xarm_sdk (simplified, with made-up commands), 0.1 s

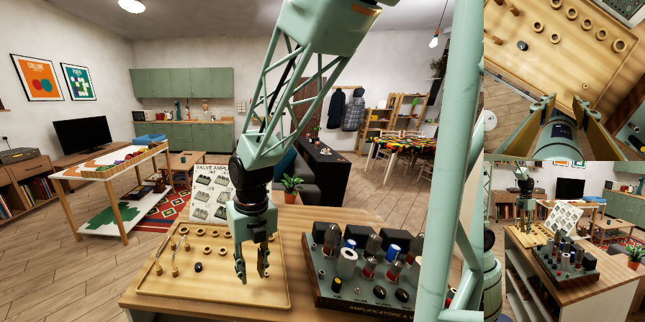R 426 44 986, -1 -3 -100, 4 -100 3, 46. Base. Head -17 20. Camera 69 183 1485, 90 -27 -34, -29 -96 0
arm.set_servo_cartesian([425.9, 44.4, 985.7, 178.3, 0.6, 2.1])
arm.set_gripper_position(222)
base.move(0.0, 0.0, 0.0)
head.move(-16.6, 20.1)

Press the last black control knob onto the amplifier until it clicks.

arm.set_servo_cartesian([458.6, 89.3, 977.1, 180.1, -0.2, 6.4])
base.move(0.1, 0.1, 0.0)
